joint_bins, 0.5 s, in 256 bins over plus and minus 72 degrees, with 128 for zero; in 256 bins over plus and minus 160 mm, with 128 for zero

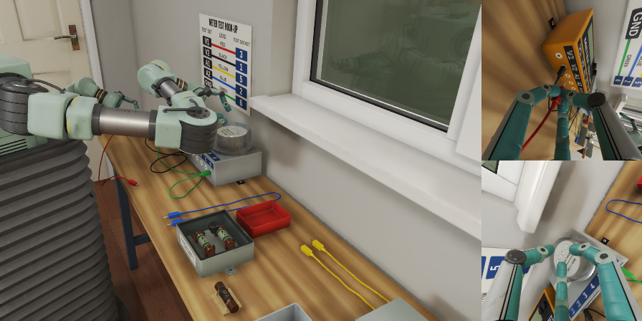R joints 76 48 -71 127 84 -140 -39, 565 -298 990, 73 -37 -57, -51 25 -82, 28, tips 0 -22 146, 19 11 147, -19 11 147. L joints 31 43 -24 98 -119 62 -22, 597 209 849, 57 -66 -49, 60 -8 79, 4, tips 0 6 143, 13 -4 145, -11 -4 145. Torso joints 299. Base. Camera -237 -1085 1397, 67 59 -45, 67 -75 0

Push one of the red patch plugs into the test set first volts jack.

128 128 128 128 128 128 128 50 128 128 128 128 128 128 128 128 128 127 116 127 124 100 124 154 0 128 128 128 128 128 128 128 128 128 128 128 128 128
